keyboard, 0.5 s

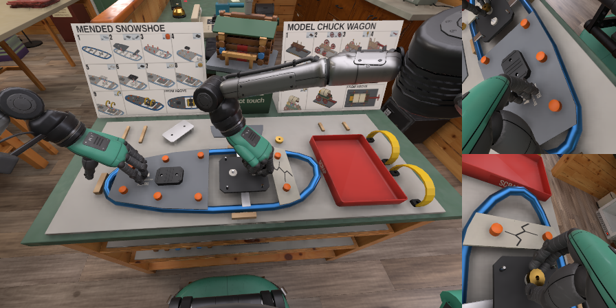R 64 394 276, 1 100 0, 88 -1 -48, 18, tips 16 31 125, 24 62 125, 7 65 126, -10 43 56, -22 41 51. L -286 393 240, -23 97 -1, -97 -23 -6, 96, tips 15 12 123, 21 -106 124, 4 -106 125, -13 -107 122, -28 -104 102. Base. Head -3 43. Camera 1276, 1 78 63, 100 -1 0

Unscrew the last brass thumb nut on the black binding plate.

R> w1 e33 z12 thumb 0 -11 1 index 0 9 0 middle 0 9 0 ring 0 -1 2 little 0 -1 1 L> middle 0 -1 -1
